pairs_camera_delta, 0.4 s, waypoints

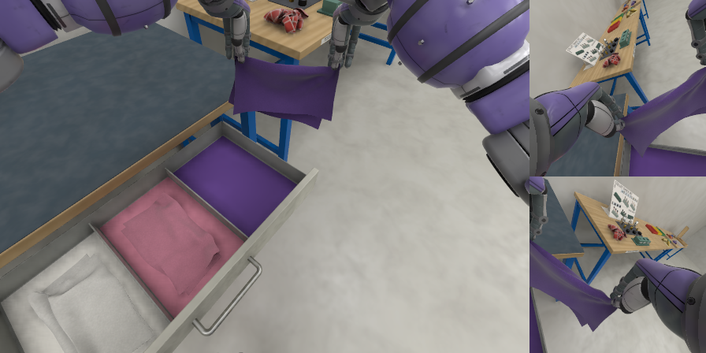R 149 -242 509, 0 58 81, 9 -81 58, 0, tips 16 43 123, 22 53 126, 3 50 125, -12 47 122. L -53 -261 521, 0 58 81, -16 80 -58, 0, tips 18 -44 122, 22 -58 125, 4 -54 123, -13 -52 122. Base. Head 6 54. Camera 1278, 0 -58 -81

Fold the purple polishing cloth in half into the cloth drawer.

R: position x=+1 y=+0 z=+0 thumb thumb_x=+3 thumb_y=+20 thumb_z=-9 index index_x=-2 index_y=-18 index_z=-7 middle middle_x=+1 middle_y=-7 middle_z=-4 ring ring_x=+0 ring_y=+0 ring_z=+0 | L: position x=+1 y=+0 z=+0 thumb thumb_x=+0 thumb_y=-18 thumb_z=-8 index index_x=-2 index_y=+14 index_z=-6 middle middle_x=+0 middle_y=+3 middle_z=-2 ring ring_x=+0 ring_y=+0 ring_z=+0 | base forward=-3 left=+6 turn_left=-0.8
